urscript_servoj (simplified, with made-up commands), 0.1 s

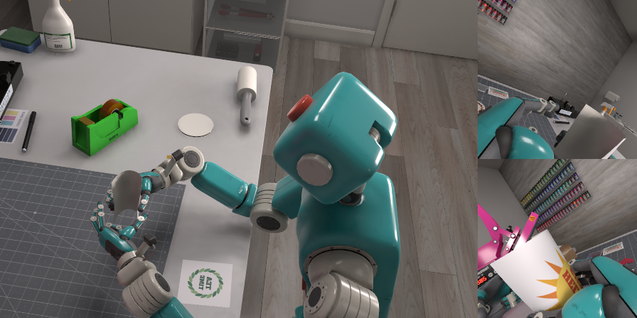R joints 29 11 3 100 84 -58 30, 419 -63 159, 0 100 0, 100 0 9, 42, tips 10 8 84, 13 59 84, 2 60 83, -8 58 80, -18 59 72. L joints 35 13 -20 104 68 -40 52, 418 -23 184, 0 -100 0, -100 0 -8, 63, tips 10 8 81, 16 -69 82, 4 -70 83, -7 -26 44, -15 -25 40. Torso joints 249. Camera 206 612 947, 3 -73 -69, -99 -12 9
right: servoj([0.5027, 0.1957, 0.0574, 1.7392, 1.4653, -1.0156, 0.5272])
right: rq_move(86)
right: set_thumb([0.010, 0.008, 0.084])
right: set_index([0.013, 0.059, 0.084])
right: set_middle([0.002, 0.060, 0.083])
right: set_ring([-0.008, 0.058, 0.080])
right: set_little([-0.018, 0.059, 0.072])
left: servoj([0.6184, 0.2246, -0.3431, 1.8212, 1.1844, -0.6943, 0.9003])
left: rq_move(0)
left: set_thumb([0.010, 0.008, 0.081])
left: set_index([0.016, -0.069, 0.082])
left: set_middle([0.004, -0.070, 0.083])
left: set_ring([-0.007, -0.026, 0.044])
left: set_little([-0.015, -0.025, 0.040])
set_torso([0.249])

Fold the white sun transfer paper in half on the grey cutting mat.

right: servoj([0.5030, 0.1964, 0.0575, 1.7393, 1.4641, -1.0166, 0.5274])
right: rq_move(87)
right: set_index([0.013, 0.058, 0.084])
right: set_middle([0.002, 0.061, 0.083])
left: servoj([0.6411, 0.2128, -0.3593, 1.7922, 1.2023, -0.6994, 0.8818])
left: set_index([0.015, -0.069, 0.082])
left: set_little([-0.014, -0.025, 0.040])
